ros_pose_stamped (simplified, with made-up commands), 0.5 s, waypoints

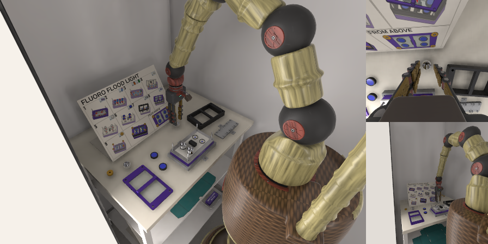R 522 -267 53, 0 0 -100, -33 -94 0, 40. Base. Camera 166 514 775, 29 -70 -66, -93 -38 0
pose: {position: {x: 0.5223, y: -0.2667, z: 0.0530}, orientation: {x: -0.986, y: 0.168, z: 0.001, w: 0.001}}
gripper: {position: 0.0397}
base: {forward: 0.0000, left: 0.0000, turn_left: 0.000}

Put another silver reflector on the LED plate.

pose: {position: {x: 0.5220, y: -0.2662, z: 0.0337}, orientation: {x: -0.986, y: 0.168, z: 0.001, w: 0.001}}
